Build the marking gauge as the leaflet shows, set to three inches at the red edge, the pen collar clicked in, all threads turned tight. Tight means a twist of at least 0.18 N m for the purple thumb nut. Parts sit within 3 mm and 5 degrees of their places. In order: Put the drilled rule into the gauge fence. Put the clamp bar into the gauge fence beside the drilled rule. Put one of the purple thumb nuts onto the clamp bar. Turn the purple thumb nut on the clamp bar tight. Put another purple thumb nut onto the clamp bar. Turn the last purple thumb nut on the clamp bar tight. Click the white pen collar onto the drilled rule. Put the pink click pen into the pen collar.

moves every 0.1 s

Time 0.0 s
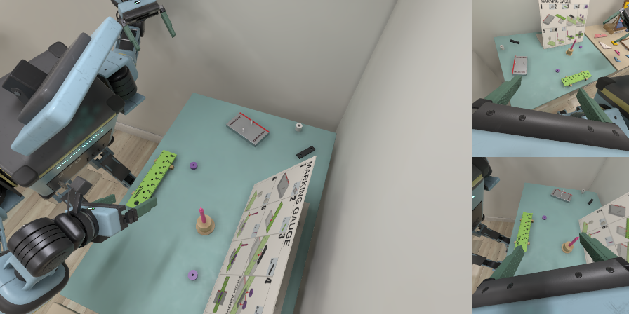C557 R442651320535564568593470480110e375671262 L441633446546562437419501442110e397662521

hold
B500498500
B500492501
B500484501
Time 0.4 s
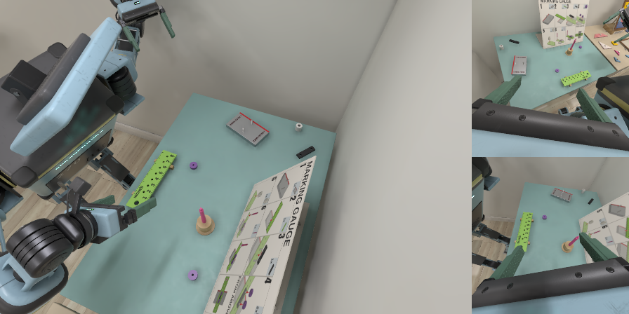C557 R441651319535565568593470480110e374671260 L440633445546562437419501442110e396662520

B499477501
B499472502
B500469502
B500468502
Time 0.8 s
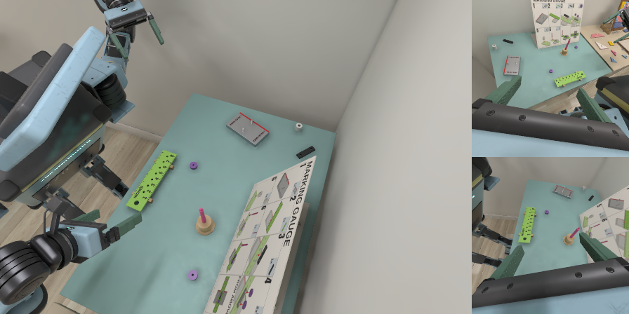C557 R434651309535564568593470481110e368671251 L433633435546562437419501441110e389662511

B499469502
B499473502
B500479501
B500487501
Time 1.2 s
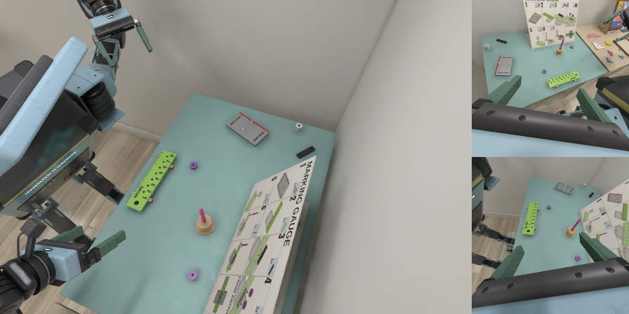C557 R428651300535564568593470481110e362671242 L426633426547562437419501441110e382662501

B500495501
hold
hold
hold
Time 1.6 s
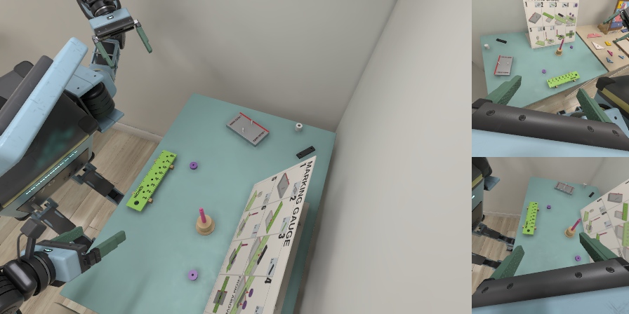C557 R428651300534564568593470481110e362671241 L426633426547562437419501441110e381662500

hold
R499499499500501501500 L501502498501501500464
R498498499500503502500 L504505497502501500500
R496494497499507504500 L510513491504504499500
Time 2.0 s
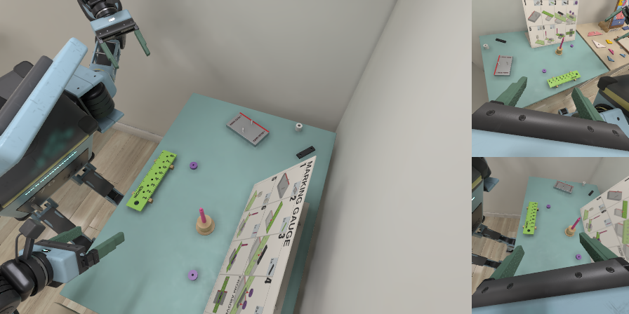C557 R428651300535565567593472478110e361670240 L427635425546564438419503442082e382662500

R493490495498512506500 L516522483507507498500
R489485492498517508500 L523531477510510497500
R487482490498521510500 L527537475512513497500
R486480490499523510500 L527540474512517497500
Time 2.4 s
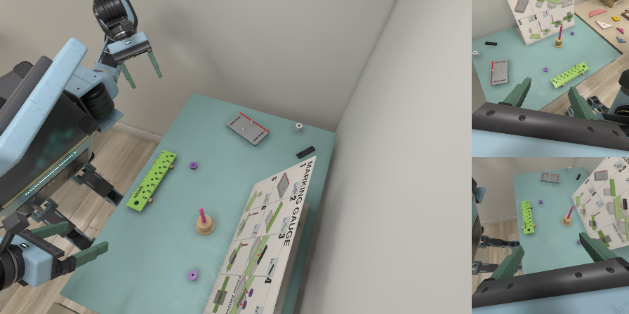C557 R423644296543572555587483454110e357662238 L437649415538571441410514458074e392662500

R485480490500524509500 L526541473512521497500
R484479489500526508500 L522542471510523497500
R484477488501528507500 L517543469508525497500
R484477488502528506500 L508543466506526498500
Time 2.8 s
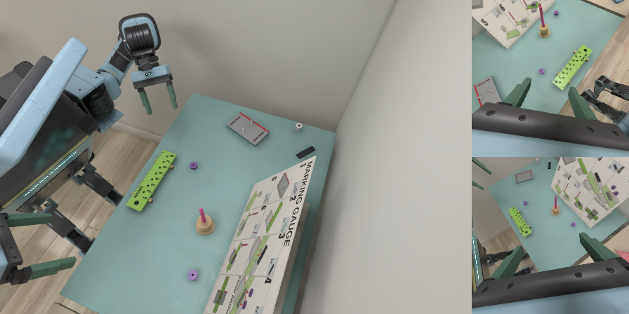C557 R416634291553577536564493423110e351650237 L446668402520578441402521495074e407661498

R484477489503528504500 L500542464504526501500
R485478489503527502500 L490540463502524507500
R486480489503525501500 L483538463501521512500
R488483492503520500500 L481536468501517512500
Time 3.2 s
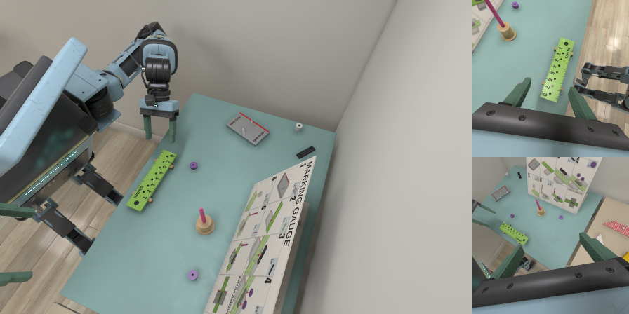C557 R410625287561577518531498405110e345640237 L441685386490581442405509528074e425661491

R491487494503515499500 L484534476500513511500
R495492496502509500500 L489528486500508508500
R497496498501505500500 L495522493500504504500
L498513497
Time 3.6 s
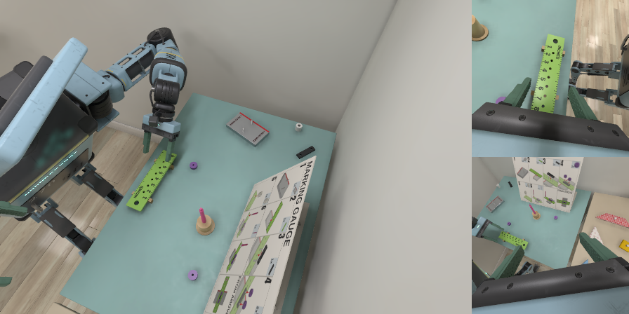C557 R408622285563577512518501402110e342636237 L437697380476579444408500539074e433663486

L499506499
L500502500
R500500500
hold
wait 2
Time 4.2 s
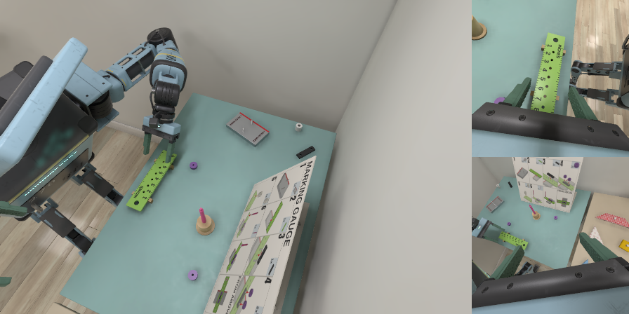C557 R408622285563576512518500402110e342636237 L437697380477579444408500539074e433663486

L502511501499500500500
L504522503499500501500
L504523503
L503519501500499500500
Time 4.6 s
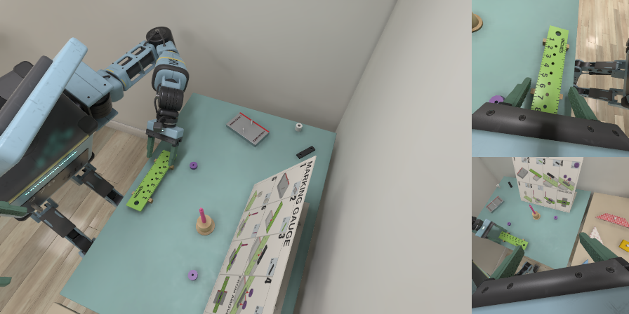C557 R408622285563576512518500402110e342636237 L438704381476579443408500539074e432663487

L501514500
L500509500
L499506500
L500504500
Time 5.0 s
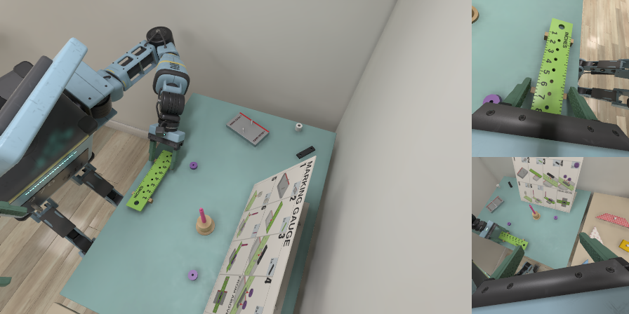C557 R408622285563576512518500402110e342636237 L438709381476579443407500538074e432663487

hold
hold
L500500500500500500460
L500500500500500500460
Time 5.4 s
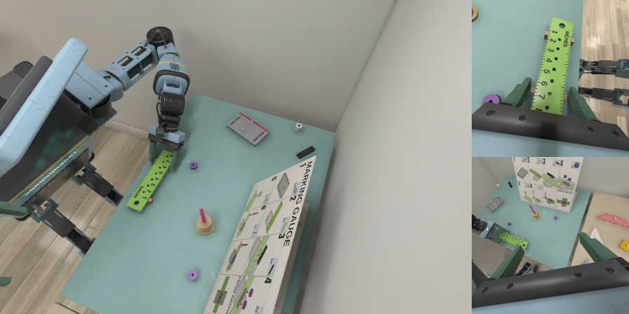C557 R408622285563576512518500402110e342636237 L438710381477579443407500538074e432663487

L500500500500500500460
L500500500500500500460
L500500500500500500490
L500500500500500500490
L500500500500500500490
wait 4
L500496500
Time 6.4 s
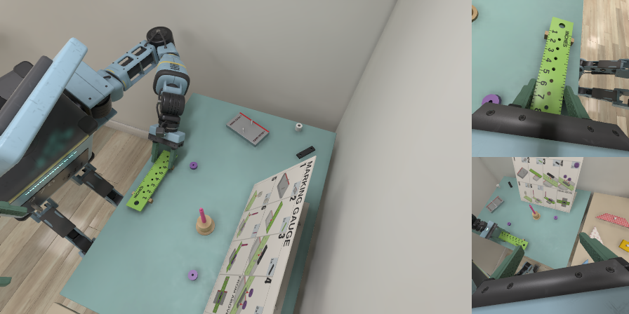C557 R408622285563576512518500402110e342636237 L438709381476579443407500538055e432663487

L500491500
L500479500
L503468501500498500500
L518465504504486499500
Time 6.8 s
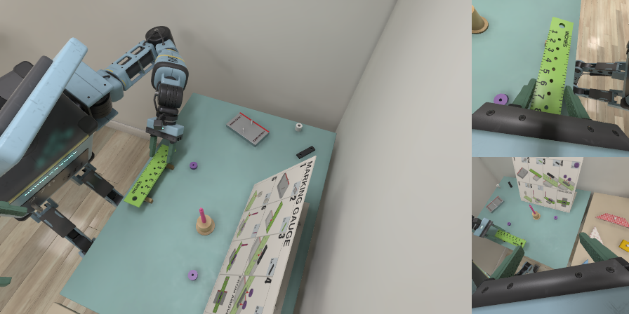C557 R408622285563576512518500402110e342636237 L440699382479579443406500534055e432662487

L535470507507471499500
L547479509508460498500
L553486511506454497500
L554490514504452495500
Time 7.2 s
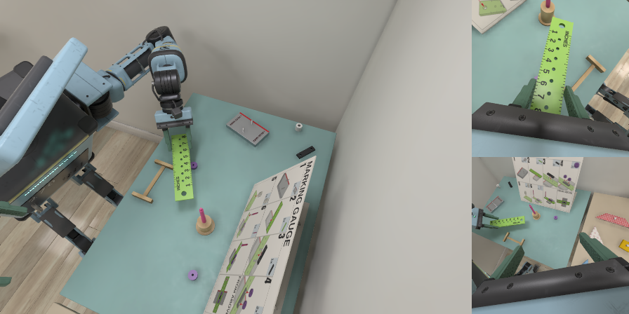C557 R408622285563577512518500402110e342636237 L460691386515585450403502475055e433662486

L552491517504451495500
L549492520503451495500
L546494522502451495500
L542496525502451496500e527506478
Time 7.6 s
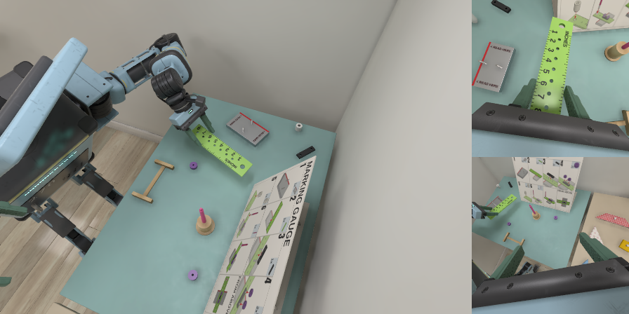C557 R408622285563577512518500402110e342636237 L480688395548585478445510417055e441665480

L538497526502450497500e528505475
L535500526501451497500e526506473
L532503525499452497500e522506476
L527505522497458497500
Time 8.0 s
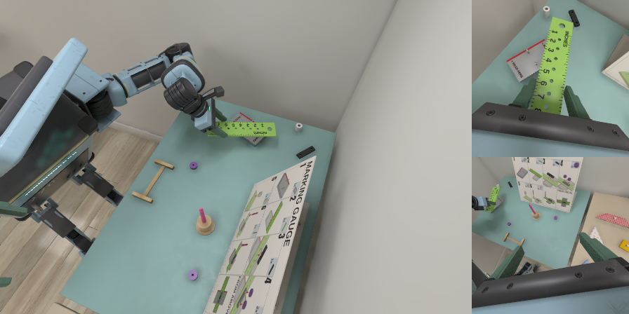C557 R408622285563577512518500402110e342637237 L495688406553583516514510401055e451667470

L522506518497464496500e512500484
L519509516498467496500e509494489
L520512515497467494500e507488491
L519517515497468493500e506489491
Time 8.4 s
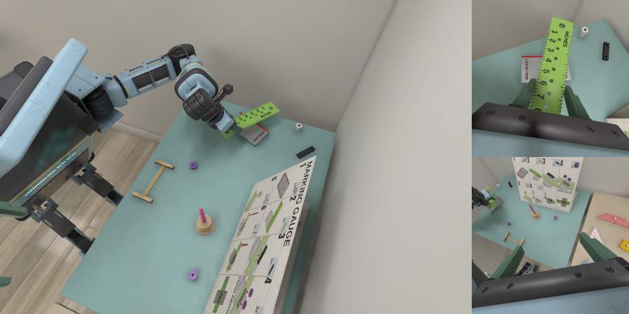C557 R408622285563577512518500402110e342637237 L504692413546581538560503420055e455665464

L514520511498476494500e505496492
L508519506499487496500e503502495
L503513503500495498500
L500506501
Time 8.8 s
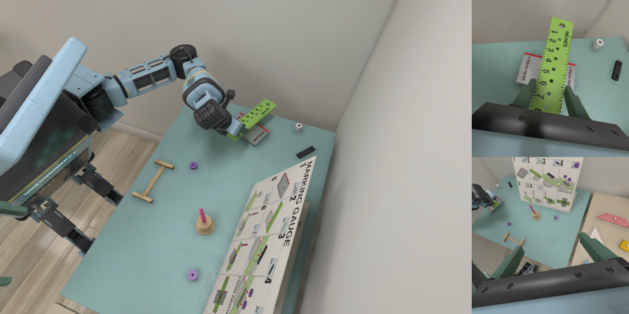C557 R408622285563576512518500402110e342636237 L507699416542579545574499433055e456664462

hold
L500501499500500500500
hold
L500500500
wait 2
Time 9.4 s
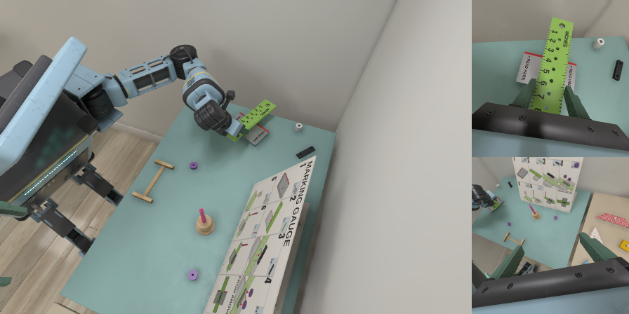C557 R408622285563576512518500402110e342636237 L507700416542579545574499433055e456665462

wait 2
L500501502
L501502504501499500500
L501503505
L501504504
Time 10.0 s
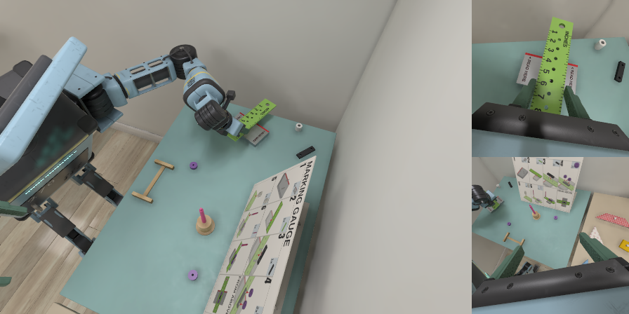C557 R408622285563576512518500402110e342636237 L507700417542579546574499433055e456665463

L501504503
L500503503
L500504502
L500505500
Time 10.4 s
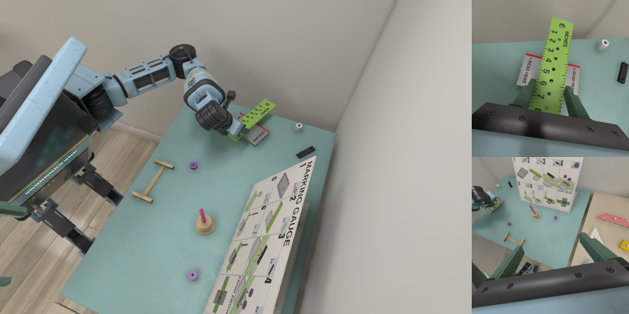C557 R408622285563576512518500402110e342636237 L507702418542579546574499433055e455665464

L500505499
L500505499
L500506500
L500506500
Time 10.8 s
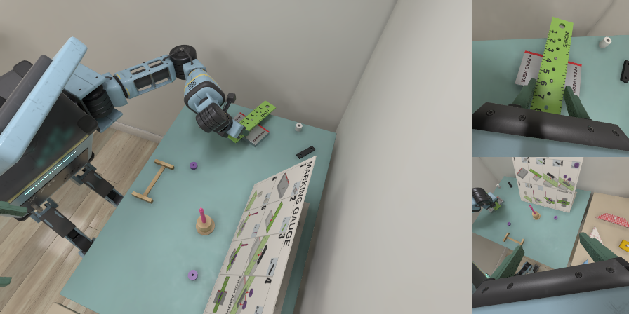C557 R408622285563576512518500402110e342636237 L507704418542579546574499433055e455666464

L500506500
L500505500
L500505500
L500506500500499500500
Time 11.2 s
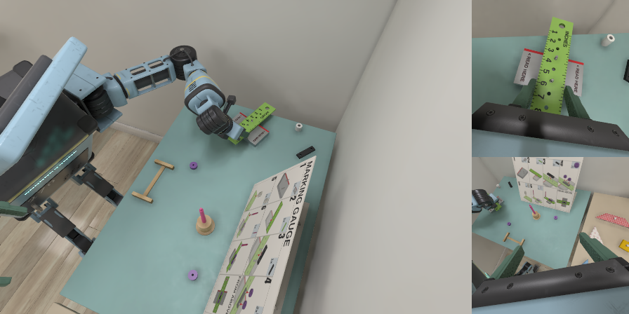C557 R408622285563576512518500402110e342636237 L507707418542579546574499433055e455667464

L500506500
L500505500
L500503500
hold
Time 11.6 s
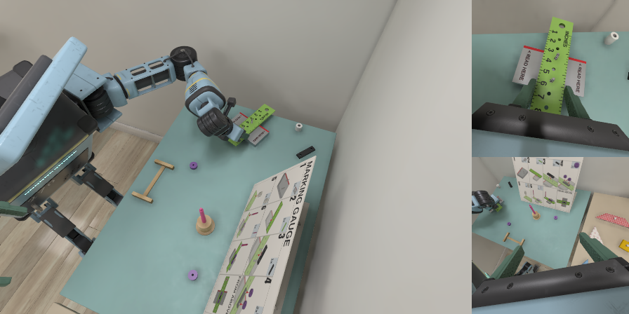C557 R408622285563576512518500402110e342636237 L507709418541579546575499434055e455667464

hold
L500501500500500500514
hold
hold
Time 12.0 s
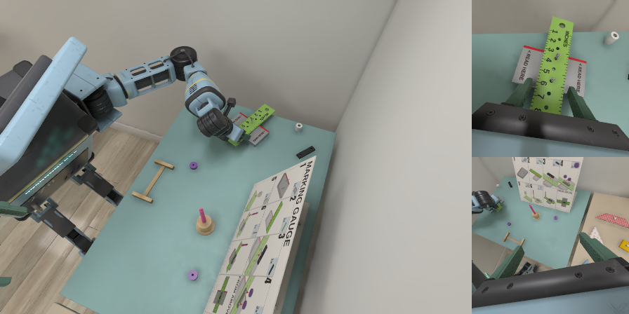C557 R408622285563576512518500402110e342636237 L507709418541578546575499434069e455667464

hold
L500498500
L500494500
L500485500500500500469
L501472500
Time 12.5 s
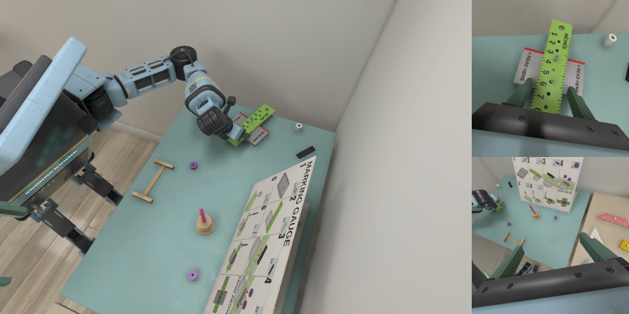C557 R408622285563577512518500402110e342636237 L507706418541579546575499434061e455667464

L511465496500502498500
L531468489500505496500
L549475483500508495500e513490479
L557484480501509495500e515490473
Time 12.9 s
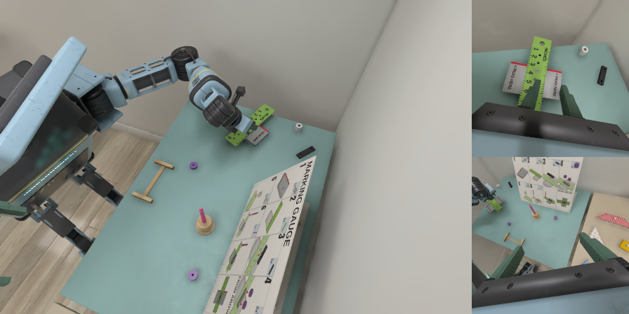C557 R408622285563576512518500402110e342636237 L519693414548577543570496429038e459663458

L559489479501509497500
L560494479501509500500
L558498479501509501500
L554503480501508501500
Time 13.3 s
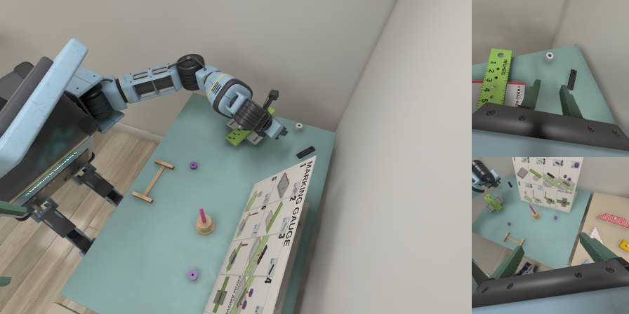C557 R408622285563577512518500402110e342637237 L544690406553576538561497421038e466661442

L550506482501507501500
L543510485501506501500
L536514487501505501500
L528518490501504500500
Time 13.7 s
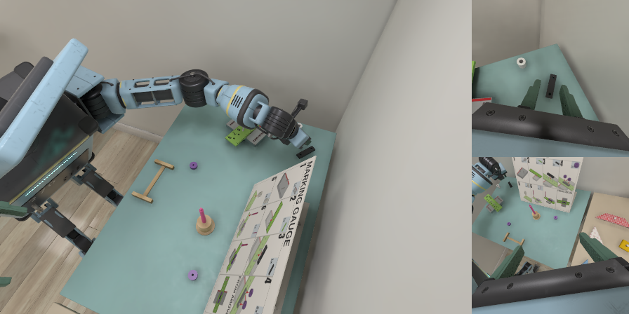C557 R408622285563577512518500402110e342637237 L563694399554577534554500416038e469661422

L517521493
L508519497
L503512500500501500500
L501505500
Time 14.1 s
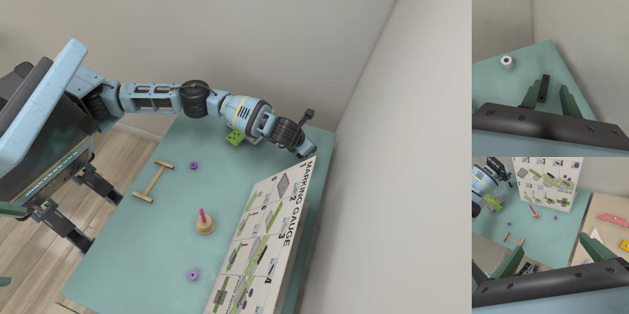C557 R408622285563577512518500402110e342637237 L567701397555577534552500415038e470664415

hold
hold
hold
hold
hold
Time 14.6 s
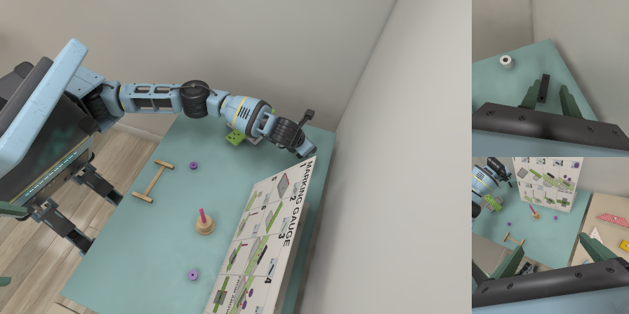C557 R408622285563576512518500402110e342637237 L567702397555577533552500414038e470664415

L501505503
L502511506
L502514508
L502515507500500499500
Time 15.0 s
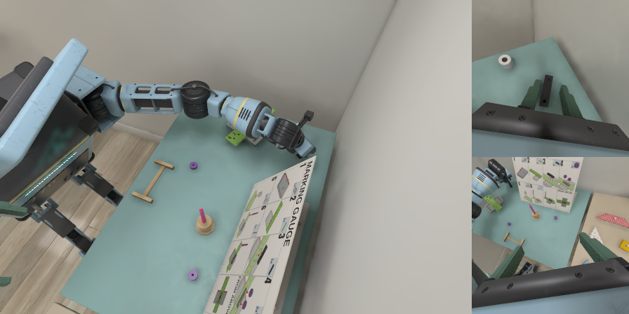C557 R408622285563576512518500402110e342637237 L568706400555577533552500415038e470666417

L502516505
L501516503
L501513501
L500510500
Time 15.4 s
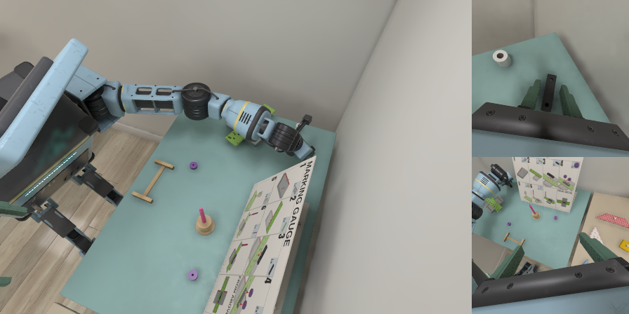C557 R408622285563576512518500402110e342637237 L569712401555576533552500414038e470669418

L500507499
L500504500
hold
hold
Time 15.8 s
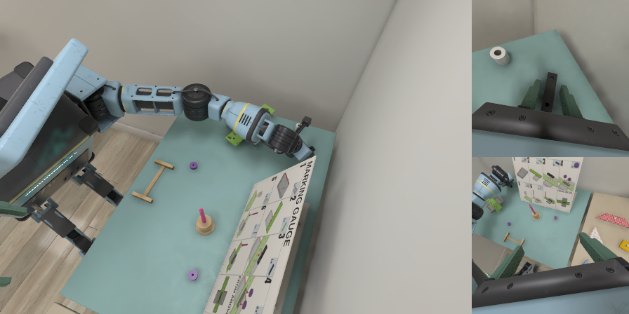C557 R408622285563576512518500402110e342637237 L569714401555576533552500414038e470670418

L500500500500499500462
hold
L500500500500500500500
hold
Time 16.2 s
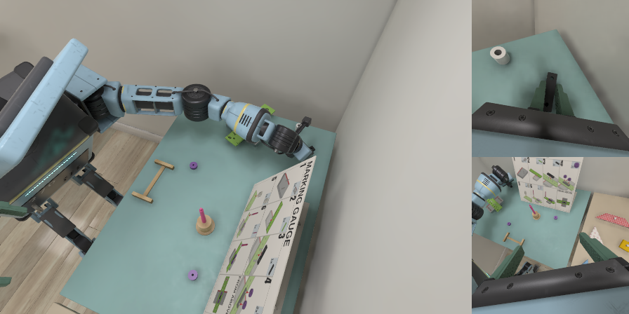C557 R408622285563576512518500402110e342637237 L569714401555576534552500415019e470670417

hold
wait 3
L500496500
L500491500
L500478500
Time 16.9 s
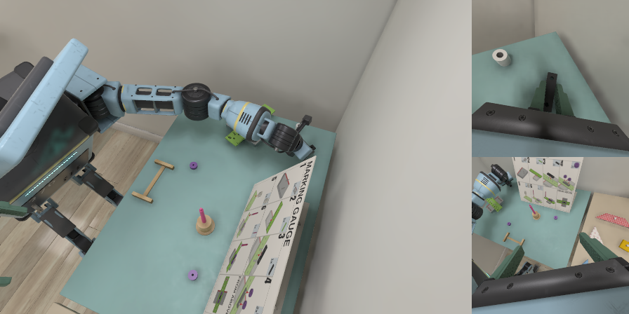C557 R408622285563577512518500402110e342637237 L569711401555576534552500415019e470669418

L498466501
L486461506500498500500
L474463512500496500500
L464472517500495499500e494488546
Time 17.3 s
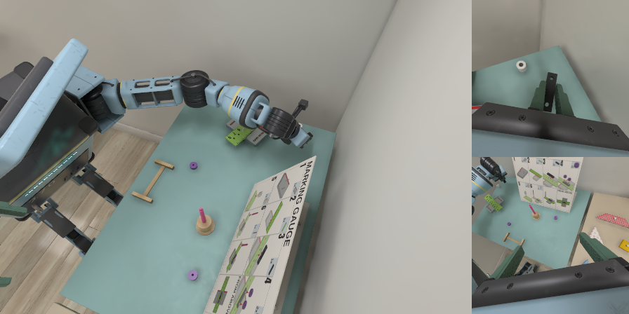C557 R408622285563576512518500402110e342637237 L561695404555576535555499417019e469663426

L458481519500494499500e491492547
L454489521500493499500e488498546
L449492523499492498500e485502546
L445495525499492499500e482500546
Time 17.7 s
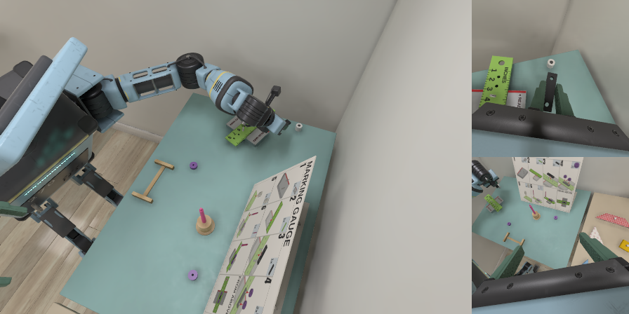C557 R408622285563576512518500402110e342636237 L541690413554574540563496423019e464661447

L442499526500491500500
L445505524500491502500
L452511520500492504500
L463518516500493504500
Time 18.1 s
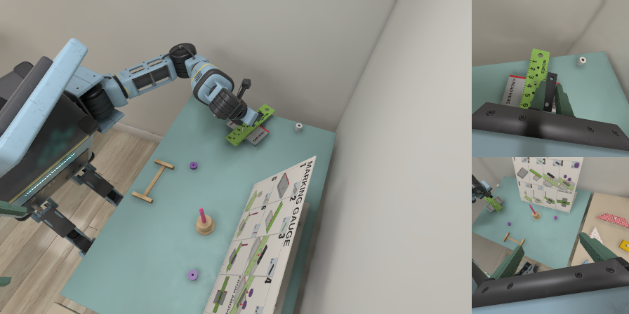C557 R408622285563576512518500402110e342637237 L519693422547576546572498430019e457663462

L478521509500495503500
L491519504
L497513501
L499506500
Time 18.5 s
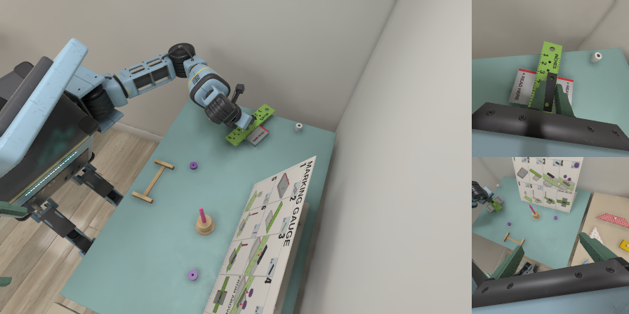C557 R408622285563577512518500402110e342637237 L515699424544577547574499433019e455665465

L500502500
hold
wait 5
L500501501
L500502502
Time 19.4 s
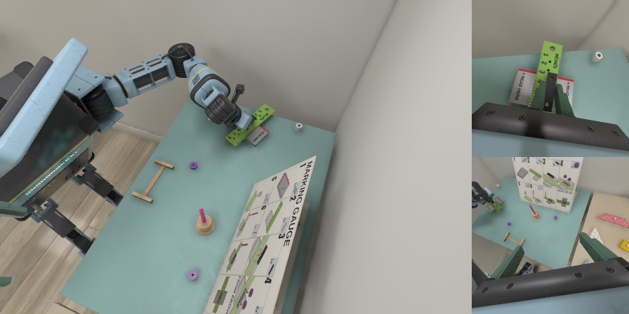C557 R408622285563576512518500402110e342637237 L515700424544577547574499433019e454665465

L500504504501500501500
L500504504
L500504504501499500500
L500504503
